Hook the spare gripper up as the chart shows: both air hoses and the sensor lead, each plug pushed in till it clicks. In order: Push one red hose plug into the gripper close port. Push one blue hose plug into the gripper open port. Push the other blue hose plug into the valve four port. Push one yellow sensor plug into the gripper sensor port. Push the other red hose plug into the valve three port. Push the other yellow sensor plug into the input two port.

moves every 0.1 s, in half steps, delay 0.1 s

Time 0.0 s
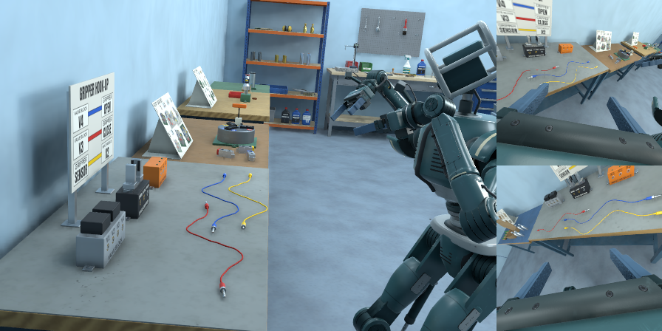C515 R592580731437562452467534588110e679594779 L590570620440542568573494569110e640601533

hold
B504499498
B513498491
B525496482
B538494474
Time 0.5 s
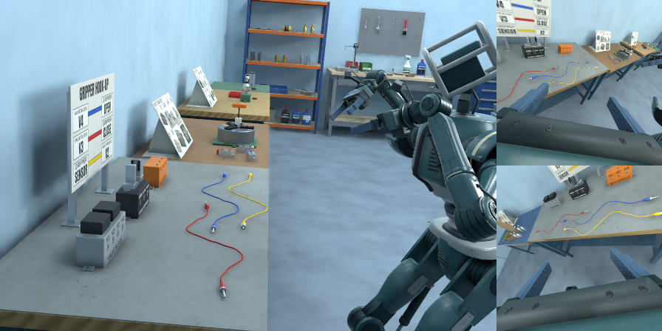C515 R589580733436561454469534589110e677594778 L584569621441542569574494567110e631601533

B548491468
B556489462
B561488459
B563488457
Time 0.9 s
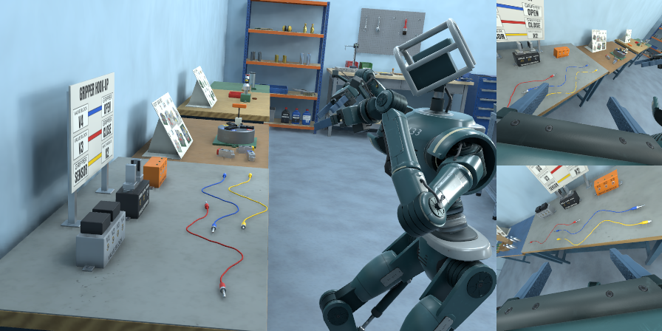C515 R574580740431562461479534592110e667594776 L557570630449542575581494558110e595601538

B562488457
B558489460
B552490465
B544492470
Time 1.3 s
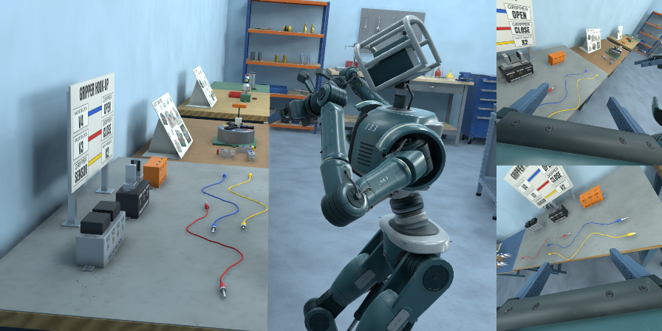C515 R559580751427562470490534593110e656594775 L529570644459542581588494548110e555601547

B533494477
B521497485
hold
hold
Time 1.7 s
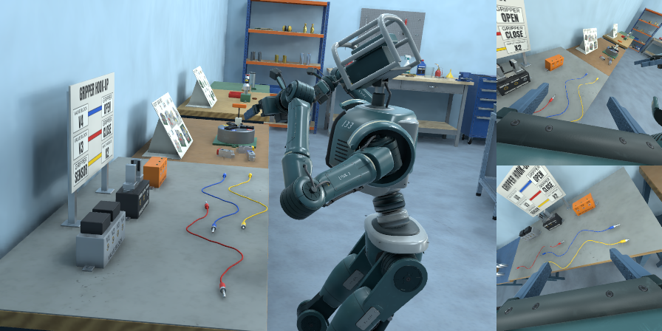C515 R553580755426562473495534594110e651594775 L518570650463542583590493544110e540601552

hold
hold
hold
hold
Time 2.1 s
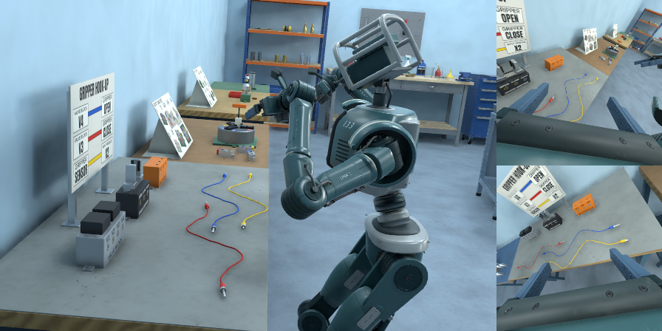C515 R554580755426562473494534594110e652594775 L519570649463542583590494544110e541601552

hold
R486510504501506498494 L493514505500502500490
R468522511504514498479 L483532512497504500469
R447538519505524497500 L469554519496506499500
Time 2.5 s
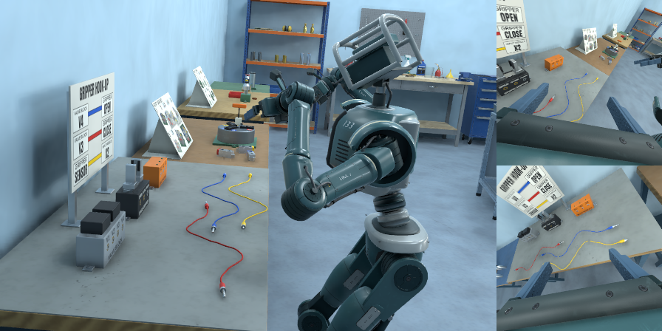C515 R551582756425562477499533594098e652592775 L517573651464542583590494543101e541603552

R432548525505530497477 L460570525494508501461
R422554527508534496500e466452529 L456582529494510501500e505526509
R422556527511536496484e446452539 L454586530493512499472e505544519
R425556527508538496500e431454542 L452588528492512501500
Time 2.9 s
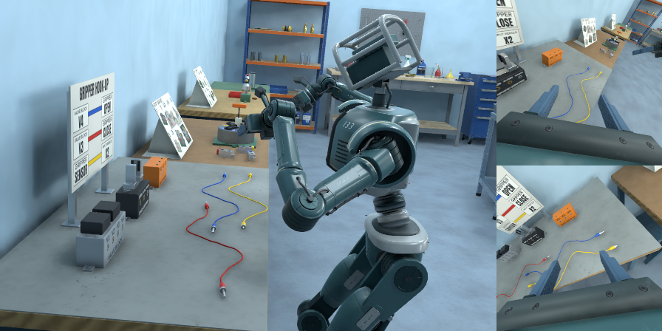C515 R535593762425566499523528593066e644583781 L508589656470546583593496536065e542612555

R426556526508538496492e414466547 L452588531493510502500
R430556526509538495500 L452588531494510501500
R433554526511538496497 L451586530493510499500
R440554524510538497500 L452588528492510501500
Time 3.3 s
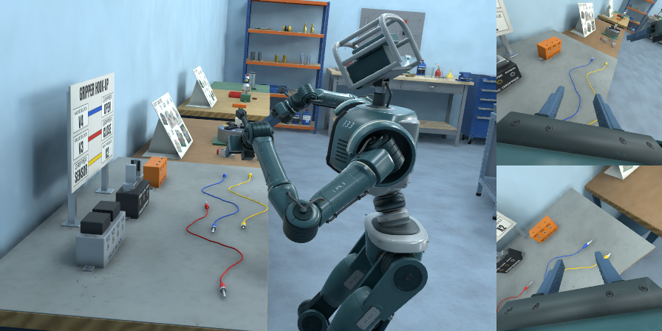C515 R520605767430567523548521585055e624578791 L498608663477551583596498528055e542620562

R444552522510540497500 L454586530493510502500
R448548520508540496500 L454586530493510499500
R449548519508538496500 L451586530493510499500
R454548517509538495500 L454584530494510501500
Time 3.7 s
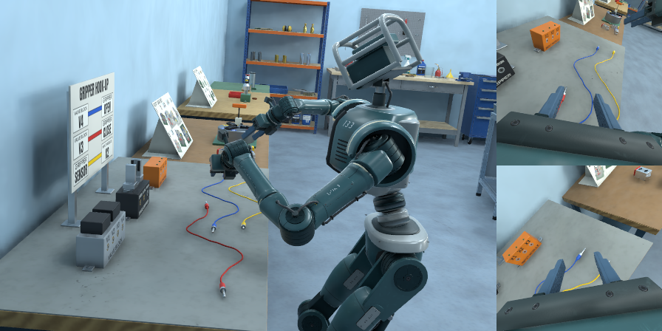C515 R508615772441567546571515569055e599583794 L487627670484555582598499520055e540625570

R457548512509538495500 L459578526494508501500
R462544506511536496500 L469558519494506501500
R465544503511536496500 L478536511496504502500
R469542501508538496500 L488518506
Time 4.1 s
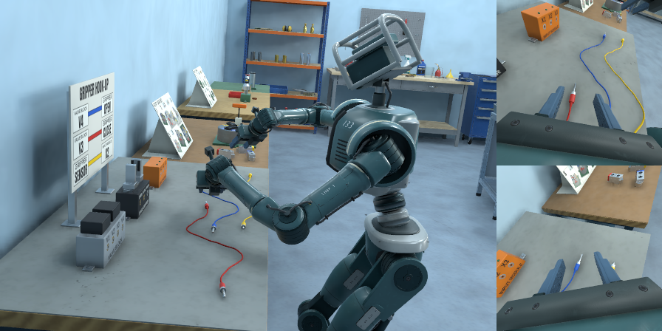C515 R500625773459565564587508548055e577592789 L480640674488558581599500514055e538627577

R471542498508538496500 L495510503
R471540495508536496500e421518458
R472540493509536495500e422500456
R473538492510536497500e426500452
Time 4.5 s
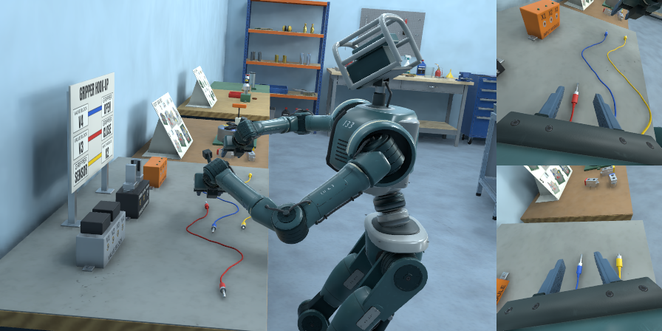C515 R493634773481562576598503522055e560596780 L480641675488558581599500514055e538627578

R476538491508534496500e435502451 L498500499
R482530494505528497500e447494458
R485518496504520498500e462492467
R491510498503510500500e478490483
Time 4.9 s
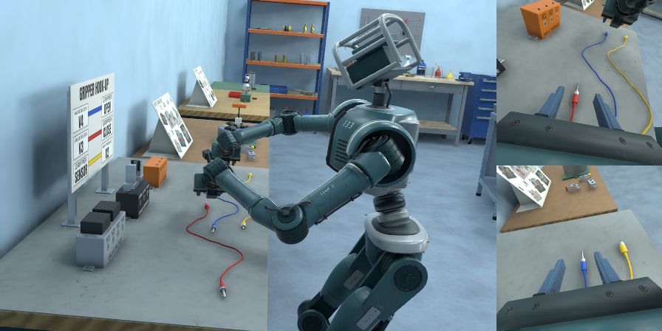C515 R489640771499558581600500501055e548596771 L480641674488558581599500514055e538627578

R496506499502504501500e489490491
R498502499500502500500e495492496
Re498492499
R500502500e497488500
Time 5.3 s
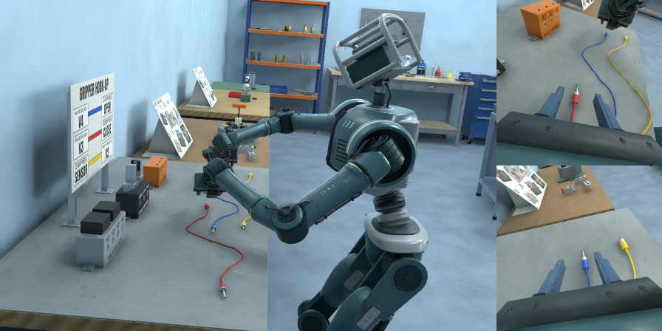C515 R488641771501557582600500498055e547594770 L480641674488558581599500514055e538627578

Re497486500
hold
hold
hold
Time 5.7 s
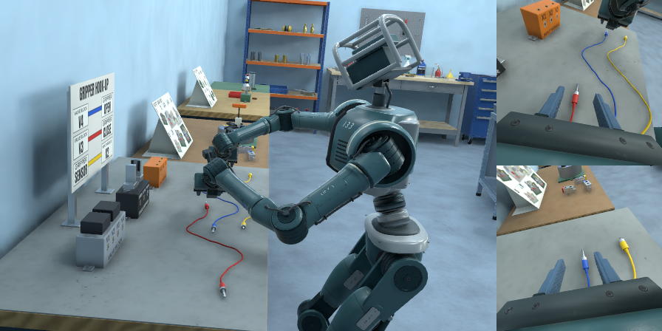C515 R488641771501558582600500499055e546592770 L480641674488558581599500514055e537627578

hold
L499514504498502499488
L498530509498502499475
L497544513500502500500
L496550515500502500482
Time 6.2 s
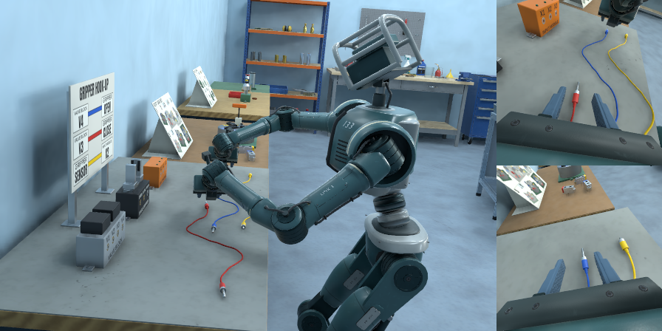C515 R488641771501558582600500499055e546592770 L479646676489559580599500513040e538629580

L496544512
L498532509
L500518503
L500506500
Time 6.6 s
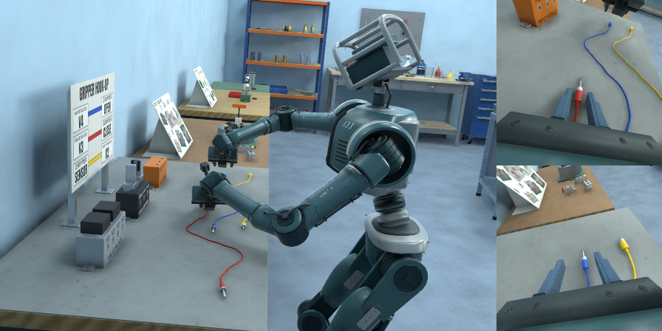C515 R488641771501558582600500499055e546592770 L479654678490558581599500512027e539631583

hold
L500504500498500499473
hold
hold
